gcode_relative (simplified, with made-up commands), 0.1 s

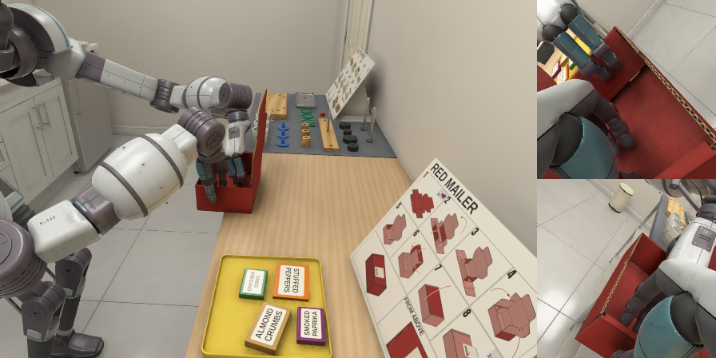R 672 -86 920, 9 -1 -100, 3 100 0, 32, tips 22 33 153, 30 86 155, 5 84 154. L 733 73 887, 25 5 -97, 5 100 6, 30, tips 21 -33 153, 30 -84 154, 5 -83 154. Base. Camera 847 -1012 1460, -3 88 -47, 100 4 3

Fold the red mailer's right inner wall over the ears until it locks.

T1 G91 G1 X-0.7 Y0.2 Z-7.4 A1.0 B0.1 C0.0 S30.9
T2 G91 G1 X0.0 Y0.0 Z0.0 A0.0 B0.0 C0.0 S40.7
